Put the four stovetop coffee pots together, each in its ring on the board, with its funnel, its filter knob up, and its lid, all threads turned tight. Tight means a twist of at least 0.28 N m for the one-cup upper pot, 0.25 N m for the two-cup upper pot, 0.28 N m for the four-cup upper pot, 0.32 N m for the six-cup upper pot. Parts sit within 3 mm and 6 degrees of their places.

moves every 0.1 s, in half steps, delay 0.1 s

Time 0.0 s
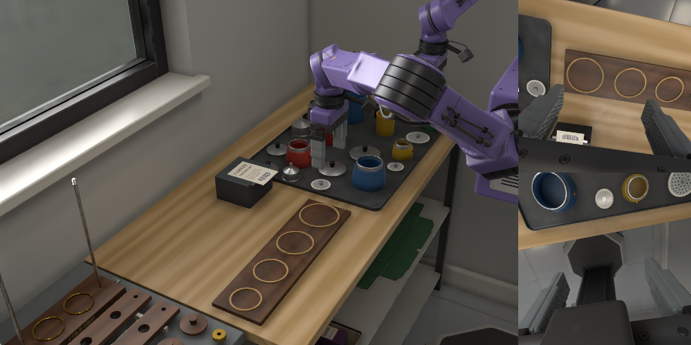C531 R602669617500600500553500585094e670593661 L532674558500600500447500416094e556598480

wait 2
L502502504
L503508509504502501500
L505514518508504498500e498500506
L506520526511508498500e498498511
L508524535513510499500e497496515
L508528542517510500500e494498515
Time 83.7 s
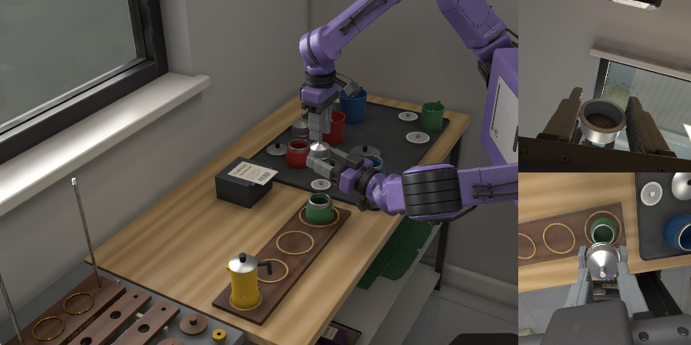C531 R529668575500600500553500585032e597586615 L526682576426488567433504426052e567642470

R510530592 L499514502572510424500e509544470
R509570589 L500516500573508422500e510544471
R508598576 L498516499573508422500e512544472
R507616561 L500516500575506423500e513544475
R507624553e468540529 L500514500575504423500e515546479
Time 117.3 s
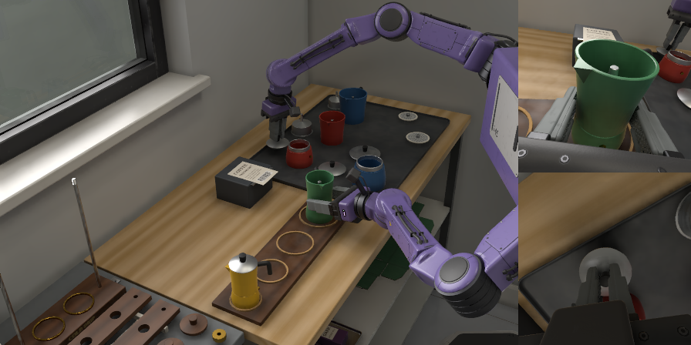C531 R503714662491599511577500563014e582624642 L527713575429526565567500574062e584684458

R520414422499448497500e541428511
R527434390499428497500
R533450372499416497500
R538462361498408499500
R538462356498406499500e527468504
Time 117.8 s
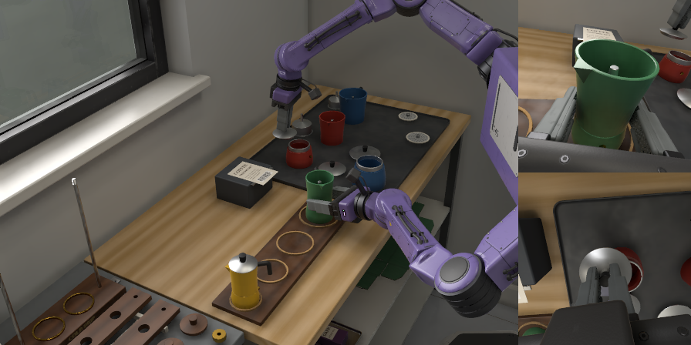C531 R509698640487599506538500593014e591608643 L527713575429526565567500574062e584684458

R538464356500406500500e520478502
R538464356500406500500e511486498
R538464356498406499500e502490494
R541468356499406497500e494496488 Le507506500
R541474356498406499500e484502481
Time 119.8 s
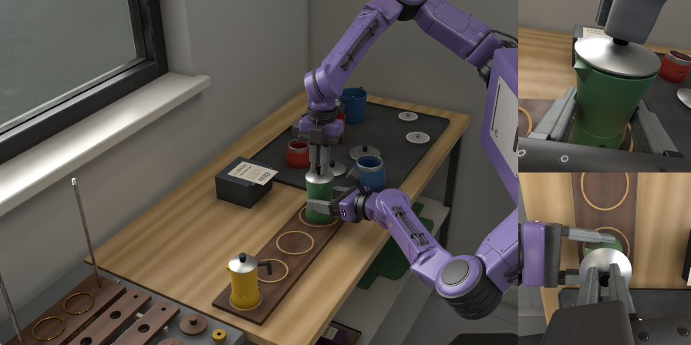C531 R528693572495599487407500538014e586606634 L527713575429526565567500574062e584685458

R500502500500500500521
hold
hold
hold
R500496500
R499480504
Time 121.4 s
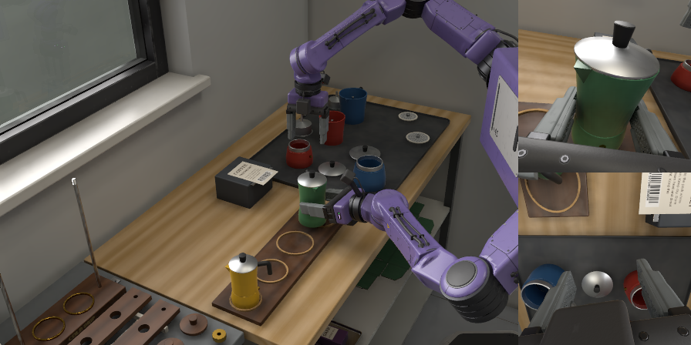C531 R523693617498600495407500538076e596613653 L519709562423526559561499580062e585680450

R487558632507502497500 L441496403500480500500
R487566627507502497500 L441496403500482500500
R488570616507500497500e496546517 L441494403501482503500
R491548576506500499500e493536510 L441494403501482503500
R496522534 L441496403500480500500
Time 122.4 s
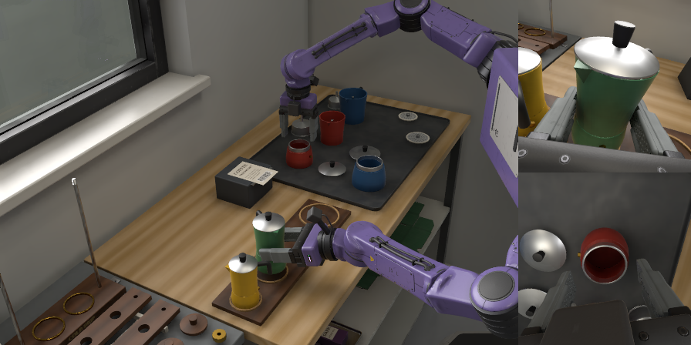C531 R519708645500600500408500538076e597622658 L495708522411527537538500592062e591673436

hold
L502498501502500501500
R501500498
hold
hold
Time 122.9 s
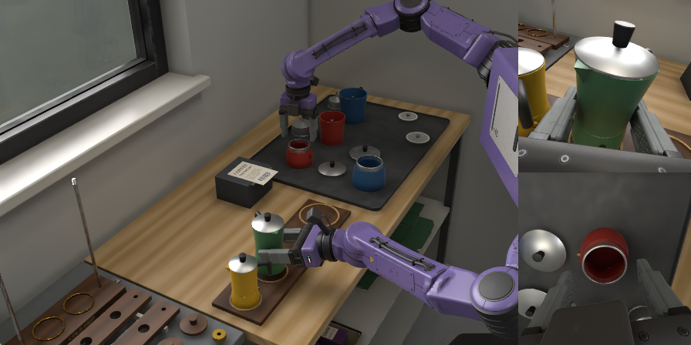C531 R519708645500600500408500538076e597622658 L495708522410526536537500593062e591673436

hold
R502500501 L504496501
R503500502
hold
hold
hold
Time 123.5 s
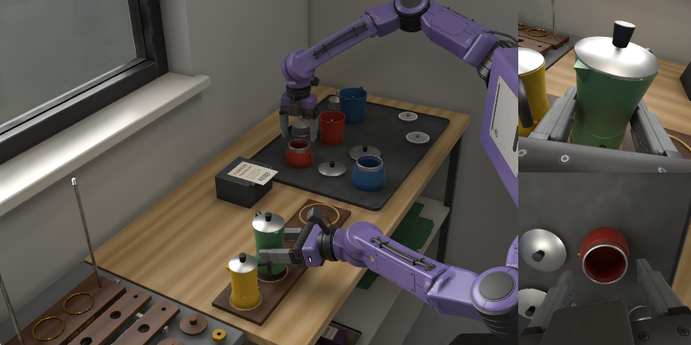C531 R520708646500600500408500538076e597622659 L495708522410526536537500593062e591673436

R500512500 L500508500
R500526500 L499518502
R500538500 L502522501
R500538500 L500516500
R501528498 L500510500
R501514498 L500506500
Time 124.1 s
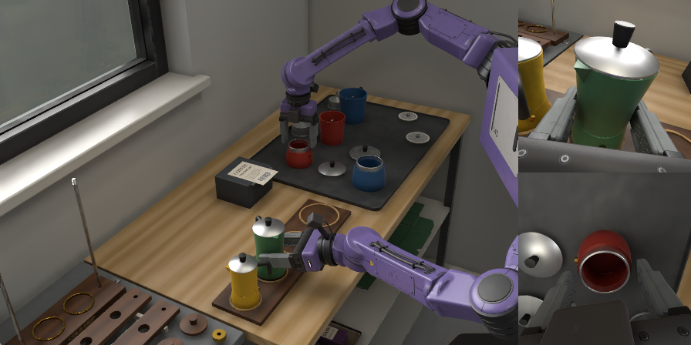C531 R520715646500600500408500538076e595625658 L495712522410526536537500593062e592675437

L503504499
R502502501
hold
R502500501500500500460 L500500500500500500526
R500498500500500500460
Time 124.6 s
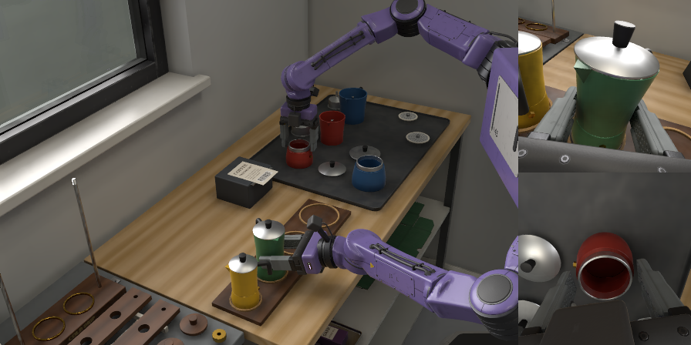C531 R520716646500600500408500538076e595625658 L495713522410526536537500593062e592675437

R500498500500500500460
R500500500500500500490
R501496498500500500490 L508498496e509506494
R499484494500500500490 L541488482496502502500
R499470487 L577476466491502506506
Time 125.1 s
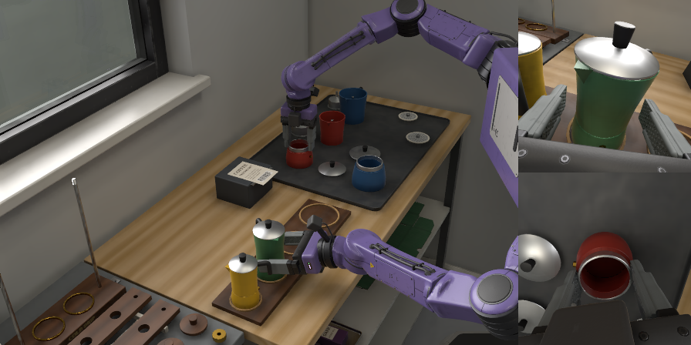C531 R520716646500600500408500538061e595625658 L496713522410526536537500593088e593676436

R498458457 L583466458471506517500
R497456427 L564466459452510527500
R492458395e478472468 L534468465428514538500
R488462377e471474458 L514472469412516546500
R488462366 L503470471403516549500
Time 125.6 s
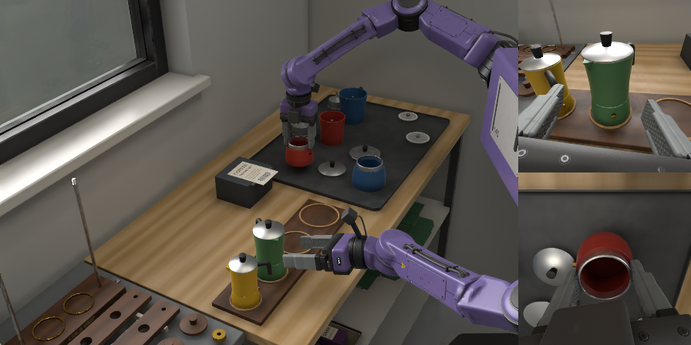C531 R519708634500600500408500538061e593620654 L510706514409522535540531586094e601669426

R489464364 L503470471402514551500
R491466362 L503468471401510548500e509480487
R489472361 L504470469401506548500
R489482361e460492421 L503470471400504546500
R489490361e460502417 L503470471400502546500
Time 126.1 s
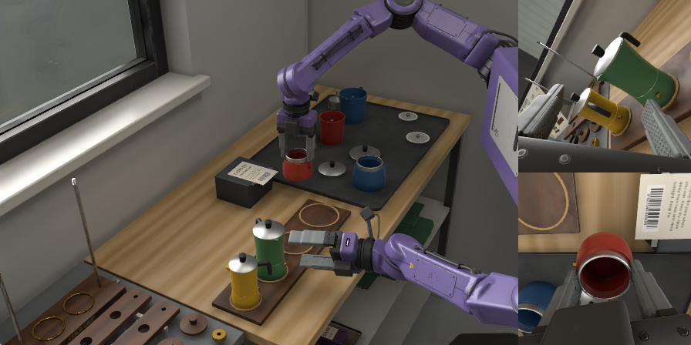C531 R516700599500600500408500538061e582613635 L510699507405510530517596522094e603663422

R489500361 L503468471399500544500
R490508359 L505470472397498543500
R490518359 L505470472397496543500
R491526362 L505470472397492543500
R490534367e475550395 L503470471397490540500e513492492
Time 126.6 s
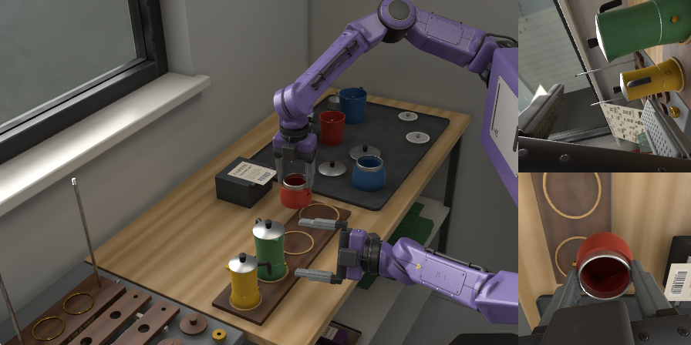C531 R513702566501600500408501538061e574618612 L511692500404498526483580443094e605658420

R489538376 L503468471398486539500
R493528415 L505470472398484539500
L504470473403484535500
L504480483432488524500
hold
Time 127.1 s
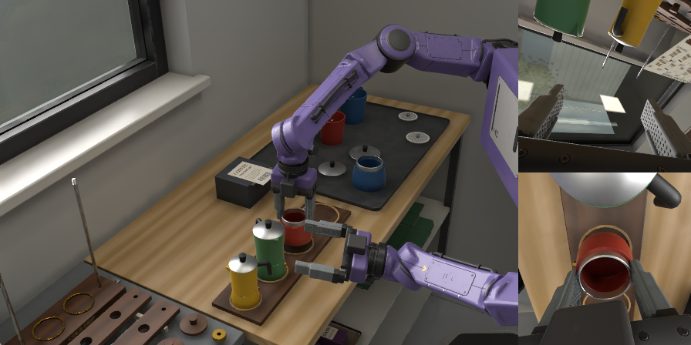C531 R512708546501600500408500538061e572626597 L512686493403488521477514404094e607656418

hold
hold
hold
hold
hold
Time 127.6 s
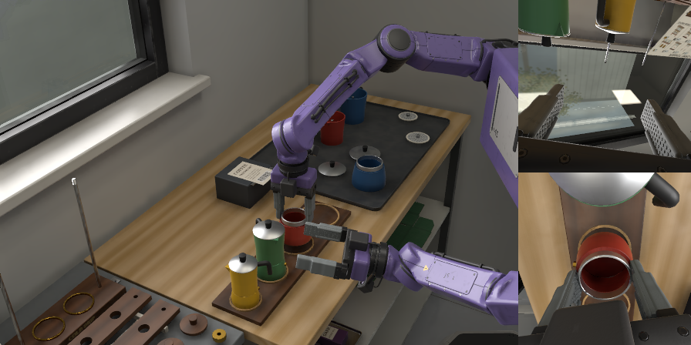C531 R512708546500600500408500538061e572625598 L512684492403486521479500402094e607656418

hold
hold
hold
R501514503
R501530503
R501534503
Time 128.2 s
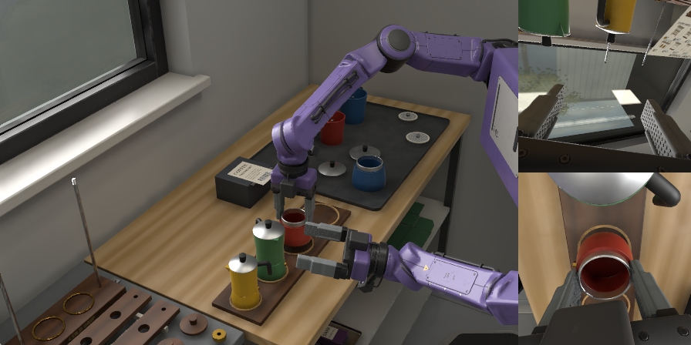C531 R512709546500600500407500538061e572626598 L512684493403486521479500402094e607656418

R500524500
R500512500
hold
R500502500
R500502500500500500515
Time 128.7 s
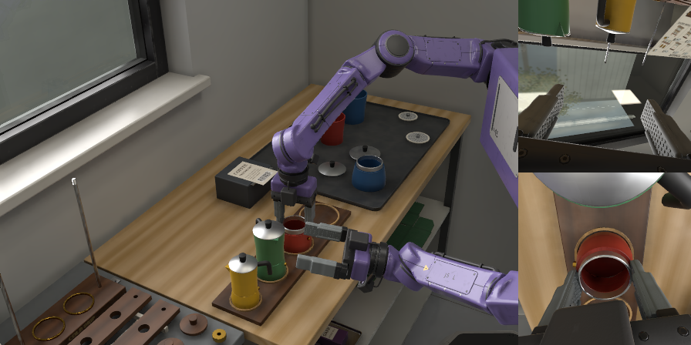C531 R511714547500600500408500538061e571629597 L512684493403486521479500402094e607656418

hold
hold
hold
R502496501
R503478507
R503458517
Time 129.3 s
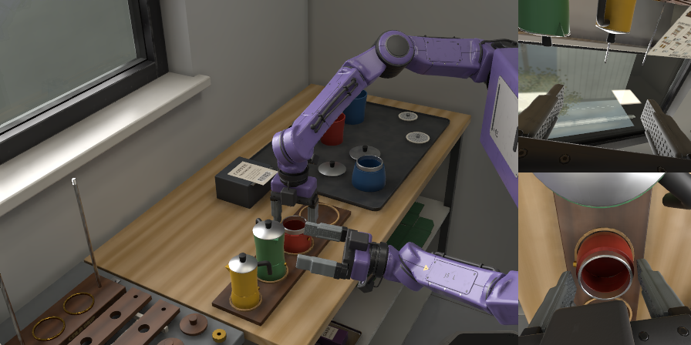C531 R512714547500600500407500538076e571629597 L512684493403486521479500402094e607656418

R510452546503496499500
R520462580504494498500e510454573
R526476613504490498500e515454598
R532484634504490498500e523458611
R533486642505490496500e531462609
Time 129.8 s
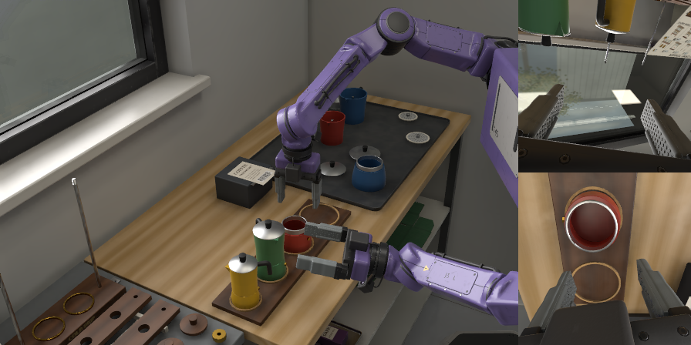C531 R515705562500600502406500534076e573619609 L512684493403486521479500402094e607656418

R536486644507490497460e538470607
R535488646507488497460
R535488646507488497469
R535488646507488497500
R534488645507490497500e560496593
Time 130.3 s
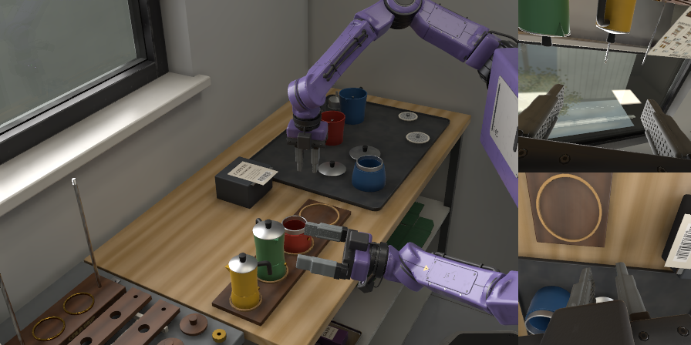C531 R523702596501600506403499525028e583612634 L512684493403486521479500402094e607656418

R534490645507490497500e564504590
R535490646508488496500e567510585
R535490646507488497500e570514578
R534492648507488497500e574518573
R534494648507490497500e573526567
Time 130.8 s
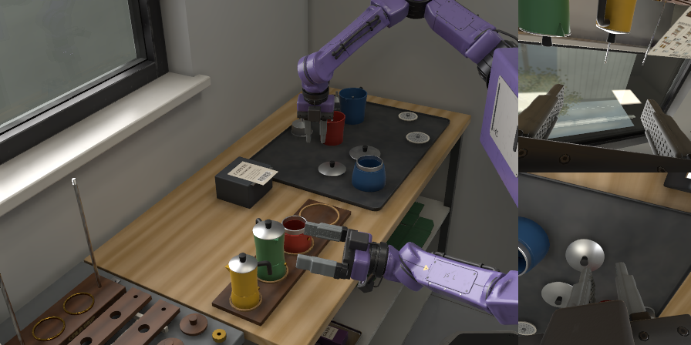C531 R532699632501599511401500516028e602613658 L512684493403486521479500402094e607656418

R534496648508490498500e572532562
R534498648508490498500e572538554
R533500646508488498500e569542548
R534502645507488497500
R535502646508488498500
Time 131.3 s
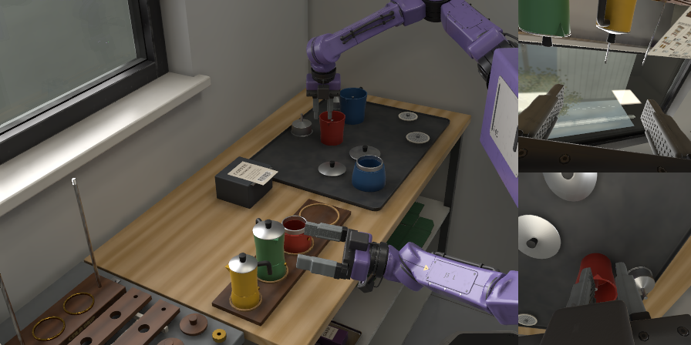C531 R539699666501599515400500507028e619622671 L512684493403486521479500402094e607656418

R534502648508490498500
R534502648507490500500
R534504648508490498500
R534504648507488500500
R536504649508488498500
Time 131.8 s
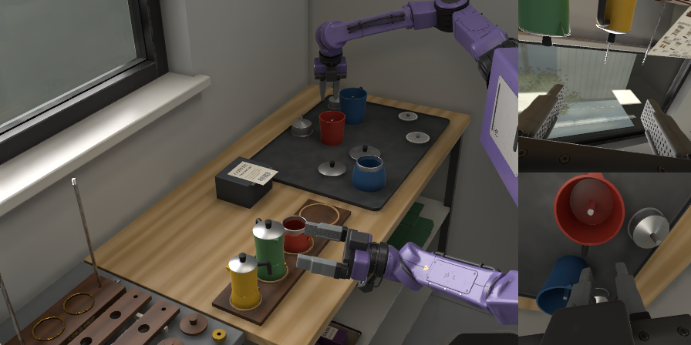C531 R547699699499598520400500498028e629632676 L512684493403486521479500402094e607656418

R536504649507490500500
R535506646507490500500e494510501
R533514642507490500500e478504497
R531538628508490498500
R524556609507492500500
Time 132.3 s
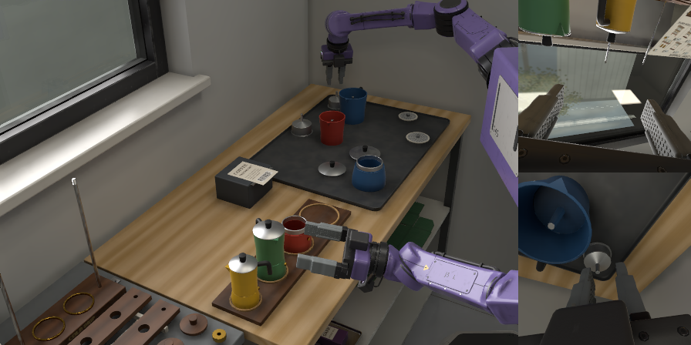C531 R554702728497597523401500490028e629634676 L512684493403486521479500402094e607656418

R516546572507494500500
R507522536
hold
hold
hold
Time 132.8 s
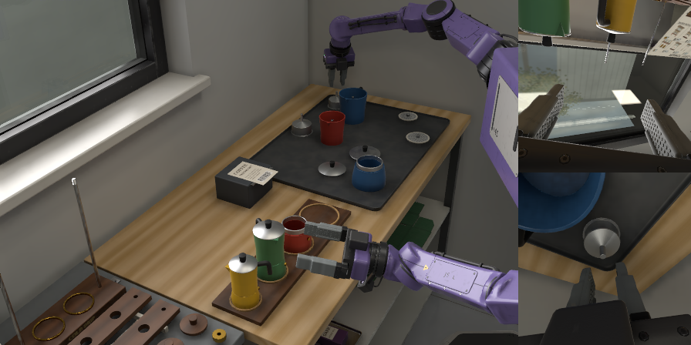C531 R557709740497597526401500487028e621635675 L512684493403486521479500402094e607656418

hold
hold
R500500500
R500502500
hold
hold
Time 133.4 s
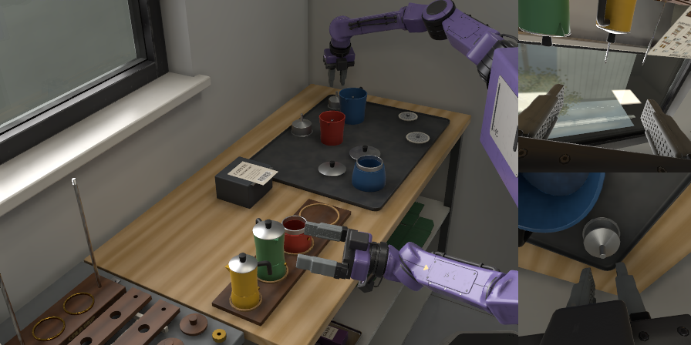C531 R557709740497596526401500487028e621635674 L512684493403486521479500402094e607656418

hold
hold
R500514500
R500528500
R500538500
R500538500
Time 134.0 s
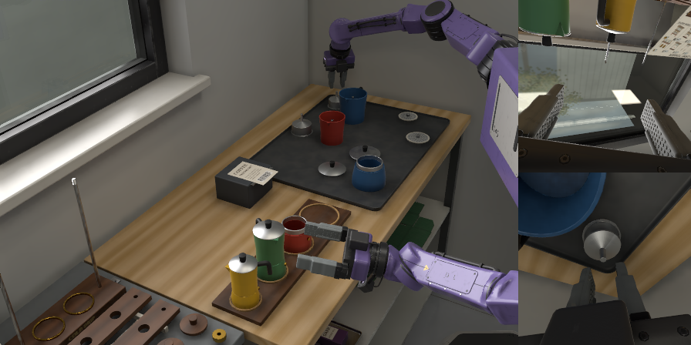C531 R557712740497596526401500487028e620636674 L512684493403486521479500402094e607656418

R500528500
R500516500499500502500
hold
R500502500500500500472
hold
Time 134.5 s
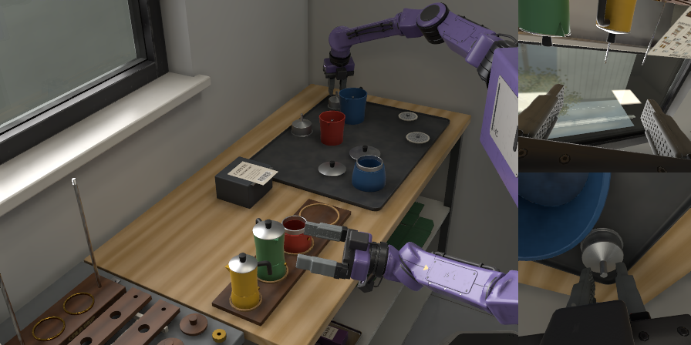C531 R557717741496597526401500487023e618637674 L512684493403486521479500402094e607656418

hold
hold
R500498500 L502500508
R501482498 L510500548
R499458494 L521500597e447534539
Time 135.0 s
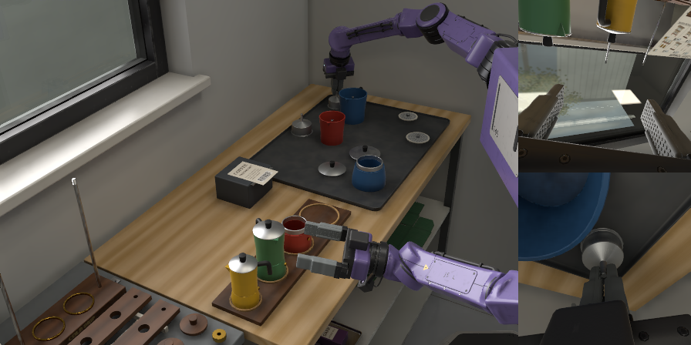C531 R557717740497597526401500487007e618637674 L512684494403486520479500402094e607656418

R496426488500498500500 L528500631e429550558
R494404477500496500500 L531500638e426556573
R493390461500492500500 L529498637e428556584
R488390443498488499500 L530498635
R480412416498482499500 L529500637
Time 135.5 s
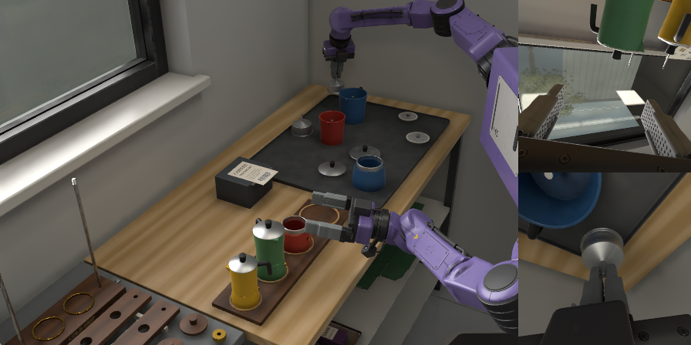C531 R555695734495596526402499482007e629633676 L519684526403486520480500402094e589669436

R473438391498478499500 L529500630e447548605
R468462371498474499500 L519500589e469534573
R467472361498472499500 L510500541
R467476354498470499500
R466478352498470499500
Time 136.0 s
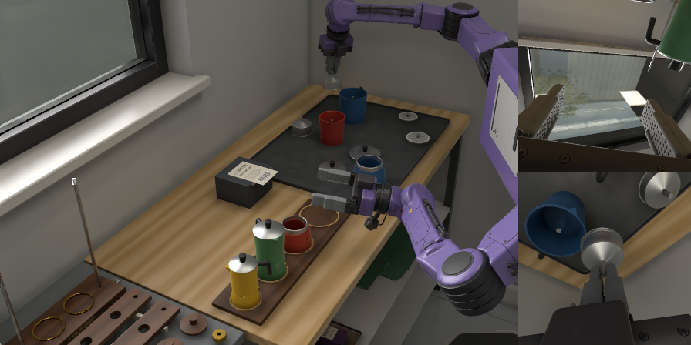C531 R548685705490596525407500462007e636638678 L523684544403486520480500402094e582676451

R466480352498470499500e484482499
R466482355498470499500e479472495
R466482355498468499500e470460491
R466480352498468499500
R466480352498470499500
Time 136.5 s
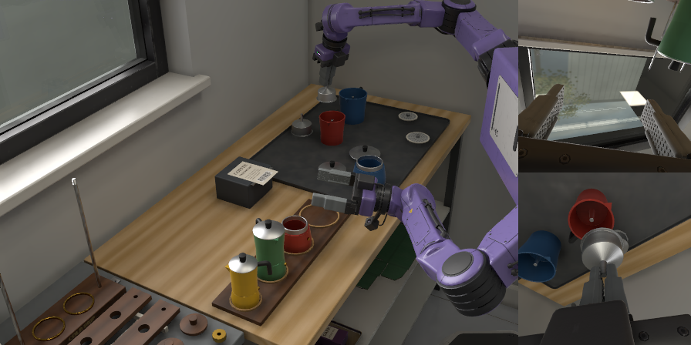C531 R540681675485596522418500443007e632633677 L523684544403486520479500402094e582675451

R466480352497470501500
R466482352497470501500
R466482352497468501500
R467482351498468499500
R465480350498470499500
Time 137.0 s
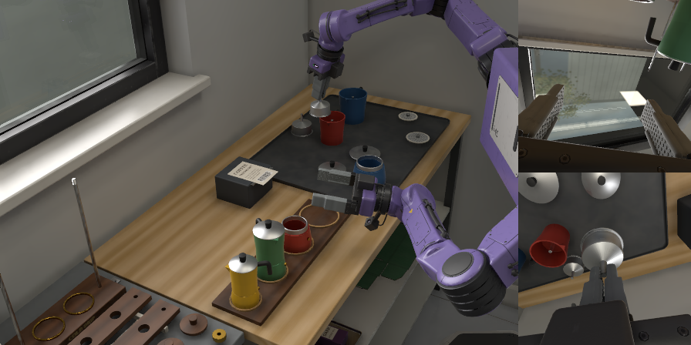C531 R531675639480596517436501424007e616614667 L523684544403486520479500402094e582675451

R465480350498470499500
R464480351497470501500
R466482352497468501500e431468428
R466482352497468501500e431476423
R467482351497470501500e433482417
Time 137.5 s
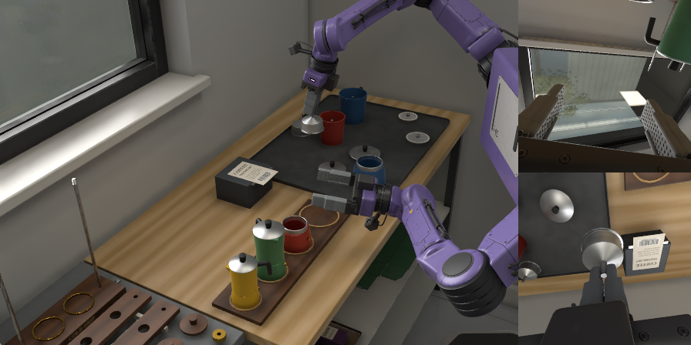C531 R524671608477597513453501412007e603605654 L523684544403486520479500402094e582675451

R467480351499470502500e435486411
R467482351499470502500e438494406
R467482351497468501500e442500401
R467486351497468501500e445508396
R467492351497468501500e447516393
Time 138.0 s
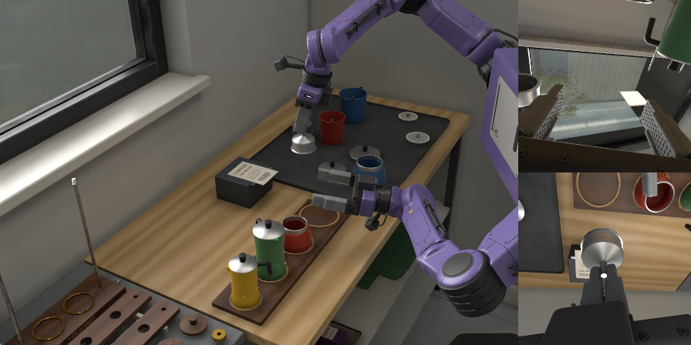C531 R516666575475597507476501403007e589602633 L523684544403486520479500402094e582676451

R467512354499470502500e450530393
R471528366497472501500
R482526407497482501500
R492514455
hold
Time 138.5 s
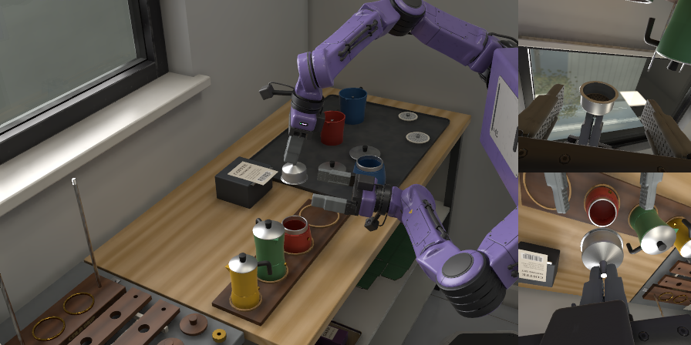C531 R509669546474597502495500400007e578608609 L523684544403486520479500402094e582675451

R503502499
hold
hold
hold
R501500498 L498500499
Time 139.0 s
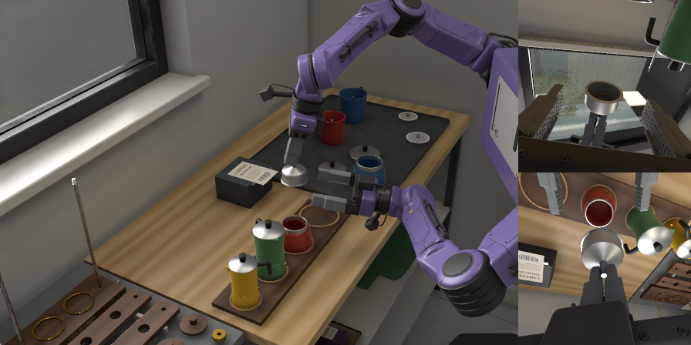C531 R509669546474597501495500400007e578608609 L523684544403486520479500402094e582675451

R501500498 L498500499
R499500497
hold
hold
hold
